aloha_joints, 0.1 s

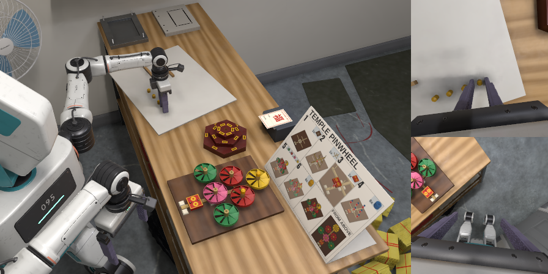R joints 121 7 -87 86 -59 98 -98, 372 32 236, 0 0 -100, 0 -100 0, 128. L joints 85 131 -90 87 94 -86 3, 63 710 22, 0 0 -100, 73 -68 0, 31. Torso joints 258. Base. Camera 782 -337 1160, -31 62 -73, 90 44 0
[1.486, 2.289, -1.572, 1.519, 1.633, -1.509, 0.051, 0.24, 2.115, 0.122, -1.522, 1.507, -1.035, 1.707, -1.705, 1.00, 0.258, 0.000, 0.000, 0.000]

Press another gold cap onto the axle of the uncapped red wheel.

[1.486, 2.291, -1.575, 1.520, 1.632, -1.507, 0.052, 0.24, 2.115, 0.122, -1.522, 1.507, -1.035, 1.708, -1.705, 1.00, 0.258, 0.000, 0.000, 0.000]
